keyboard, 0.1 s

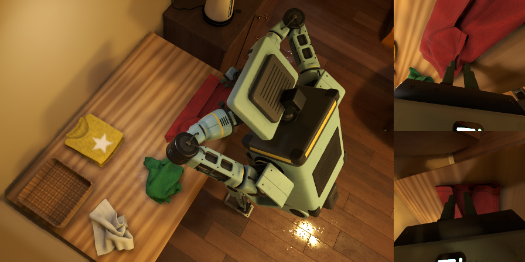R 276 1377 818, -39 88 26, 74 47 -49, 21. L 181 1362 550, -47 88 4, 88 48 -5, 21. Base. Camera 1412, 9 92 37, 100 -10 0

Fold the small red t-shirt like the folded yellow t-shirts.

R> r6 s1 k1 l2 z6 L> r6 s1 l3 z5
